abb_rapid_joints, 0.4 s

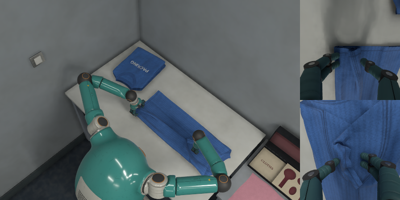R joints 96 69 -73 115 73 -78 -109, 518 -190 40, 24 0 -97, -97 0 -24, 50, tips 0 -34 146, 12 33 147, -12 33 147. L joints 85 93 -70 133 -108 68 67, 432 290 34, 25 0 -97, 97 0 25, 50, tips 0 34 145, 12 -33 147, -12 -33 146. Torso joints 392. Base. Camera -278 -559 1801, 39 40 -83, 72 -70 0
T_ROB_R: MoveAbsJ [96.2,68.9,-72.7,115.1,73.4,-78.0,-109.3], vmax, fine, tool0;
T_ROB_R: g_MoveTo 49.9;
T_ROB_R: Set_thumb [0.0,-34.3,145.5];
T_ROB_R: Set_index [11.5,32.8,146.8];
T_ROB_R: Set_middle [-11.5,32.7,146.6];
T_ROB_L: MoveAbsJ [85.0,93.3,-70.3,133.4,-107.7,68.0,67.2], vmax, fine, tool0;
T_ROB_L: g_MoveTo 49.9;
T_ROB_L: Set_thumb [0.0,34.1,145.1];
T_ROB_L: Set_index [11.5,-32.8,146.6];
T_ROB_L: Set_middle [-11.5,-32.9,146.3];
Set_torso [392.4];
Set_base [0.0,0.0,0.0];

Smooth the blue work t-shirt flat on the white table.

T_ROB_R: MoveAbsJ [98.1,67.6,-74.6,111.1,74.1,-76.6,-111.3], vmax, fine, tool0;
T_ROB_R: g_MoveTo 50.0;
T_ROB_R: Set_index [11.5,32.9,146.8];
T_ROB_R: Set_middle [-11.5,32.0,146.6];
T_ROB_L: MoveAbsJ [86.8,92.3,-72.1,131.6,-108.2,67.6,66.7], vmax, fine, tool0;
T_ROB_L: g_MoveTo 50.0;
T_ROB_L: Set_thumb [0.0,34.2,145.1];
T_ROB_L: Set_index [11.5,-32.9,146.5];
T_ROB_L: Set_middle [-11.5,-33.0,146.2];
Set_base [-0.1,0.0,0.0];
